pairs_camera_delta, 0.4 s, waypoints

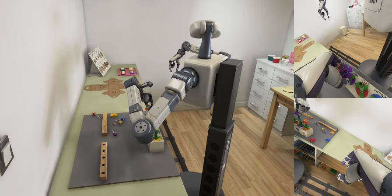R 226 -231 1817, 2 98 22, -99 6 -15, 17, tips 15 24 125, 15 70 125, 6 43 74, -10 40 66, -21 39 60. L 22 55 1383, 30 91 29, -35 39 -85, 28, tips 17 -15 125, 15 -71 125, 7 -44 64, -10 -43 57, -22 -41 52. Base. Camera 806, 1 -91 -41

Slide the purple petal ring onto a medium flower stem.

R: position x=+0 y=+0 z=+0 grip=+1 thumb thumb_x=+0 thumb_y=+0 thumb_z=+0 index index_x=+0 index_y=+0 index_z=+0 middle middle_x=+0 middle_y=+0 middle_z=+0 ring ring_x=+0 ring_y=+0 ring_z=+0 little little_x=+0 little_y=+0 little_z=-1 | L: position x=+0 y=+8 z=+4 grip=-15 thumb thumb_x=-1 thumb_y=-9 thumb_z=-1 index index_x=+1 index_y=+8 index_z=-1 middle middle_x=+0 middle_y=+0 middle_z=+0 ring ring_x=+0 ring_y=+0 ring_z=+0 little little_x=+0 little_y=+0 little_z=+0 | base forward=+0 left=+0 turn_left=+0.0
